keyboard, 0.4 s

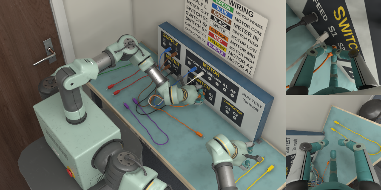R 345 1211 765, 54 76 35, -64 64 -42, 30, tips 0 -23 146, 20 11 147, -20 11 147. L 235 1337 1191, 64 57 52, 45 -82 35, 2, tips 0 3 141, 11 -4 144, -11 -4 144. Base. Camera 1411, -2 75 67, 100 3 0

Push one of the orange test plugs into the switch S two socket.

R> d1 f1 x1 L> a9 f1 s7 thumb 0 19 14 index 34 -18 29 middle -34 -18 29
